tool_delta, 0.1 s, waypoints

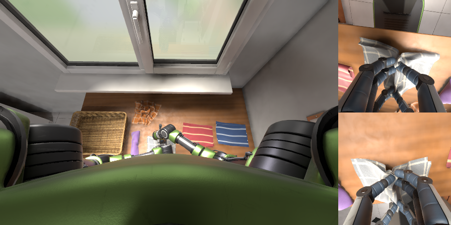R -64 987 160, 5 100 -5, 100 -5 0, 0, tips 0 -8 144, 12 8 145, -12 5 147. L -61 985 64, 11 99 6, -99 11 0, 0, tips 0 12 145, 12 -7 146, -12 -2 147. Base. Head 0 69. Camera 1054, 0 93 36, 100 0 0

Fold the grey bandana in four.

R491494457501499500500t500518490i500488494m500482491 L504506455509500499500t500478489i500515493m500518491 B500500500 E497499
